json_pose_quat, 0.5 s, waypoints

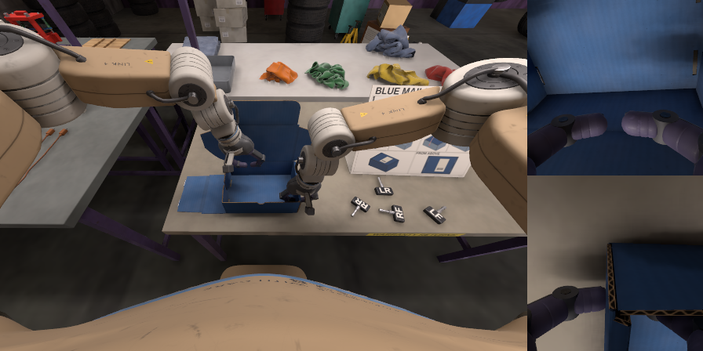R 358 -105 22, 9 5 -99, -1 100 5, 4, tips 0 -13 130, 0 8 129. L 438 44 106, 13 -25 -96, 13 96 -23, 10, tips 0 13 130, 0 -13 130. Base. Head 0 55. Camera 95 0 549, 57 0 -82, 0 -100 0
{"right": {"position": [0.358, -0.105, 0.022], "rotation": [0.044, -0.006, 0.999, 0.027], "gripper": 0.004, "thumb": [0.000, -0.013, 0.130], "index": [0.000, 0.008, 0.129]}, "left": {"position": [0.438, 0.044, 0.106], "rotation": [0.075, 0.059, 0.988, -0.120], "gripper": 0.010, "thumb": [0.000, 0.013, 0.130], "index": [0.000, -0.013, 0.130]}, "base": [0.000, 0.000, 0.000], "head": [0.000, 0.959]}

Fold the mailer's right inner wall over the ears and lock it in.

{"right": {"position": [0.359, -0.106, 0.022], "rotation": [0.044, -0.006, 0.999, 0.026], "gripper": 0.000, "thumb": [0.000, 0.000, 0.122], "index": [0.000, -0.012, 0.114]}, "left": {"position": [0.434, -0.099, 0.122], "rotation": [0.061, 0.092, 0.908, -0.405], "gripper": 0.000, "thumb": [0.000, 0.006, 0.130], "index": [0.000, -0.006, 0.130]}}
